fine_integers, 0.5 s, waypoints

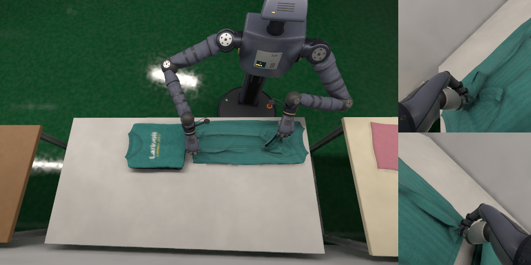R 590 -302 846, 12 5 -99, 93 34 13, 0, tips 17 41 124, 23 54 126, 8 51 126, -13 47 121, -27 48 109. L 425 144 895, 14 0 -99, -99 0 -14, 0, tips 15 -43 124, 21 -52 126, 6 -49 126, -12 -47 122, -28 -49 109. Base. Camera 909 -145 2107, -32 -12 -94, -19 98 -6
59047,-30234,84611,17625,25111,1733,0,1691,4059,12440,2259,5355,12630,771,5134,12629,-1284,4696,12146,-2712,4848,10933,42502,14401,89460,-21502,21488,-1483,0,1477,-4316,12443,2132,-5214,12599,634,-4894,12612,-1244,-4686,12186,-2786,-4917,10918,0,0,0

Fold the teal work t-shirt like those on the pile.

58850,-30273,84411,17590,24857,1893,0,2064,7889,10221,1857,3055,11502,470,3720,11853,-1283,4764,12145,-2705,4845,10933,41875,14481,88860,-21513,21494,-1468,0,2034,-8108,10255,1914,-3025,11523,474,-3663,11903,-1244,-4681,12186,-2772,-4993,10917,-1,0,0
